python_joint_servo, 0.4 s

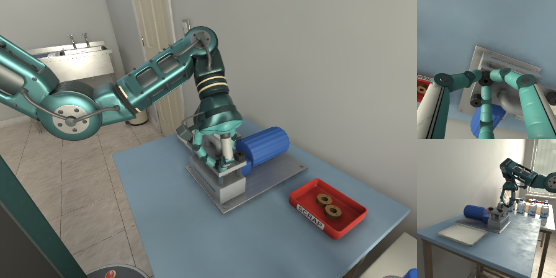R joints -43 31 82 -43 -110 -104, 463 258 134, 0 0 -100, -64 77 0, 19, tips 0 -18 151, 14 8 151, -17 10 152. Torso joints 781. Base. Camera 590 -107 435, -32 79 -52, 94 34 -6
arm.servo_j([-0.747, 0.544, 1.438, -0.753, -1.915, -1.806])
arm.gripper.move(0.019)
arm.move_thumb(0.000, -0.018, 0.151)
arm.move_index(0.014, 0.008, 0.151)
arm.move_middle(-0.017, 0.010, 0.152)
torso.move(0.781)
base.move(0.000, 0.000, 0.000)

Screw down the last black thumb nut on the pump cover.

arm.servo_j([-0.745, 0.551, 1.428, -0.753, -1.918, -1.798])
arm.gripper.move(0.021)
arm.move_thumb(0.000, -0.020, 0.152)
arm.move_index(0.016, 0.009, 0.151)
arm.move_middle(-0.018, 0.010, 0.151)
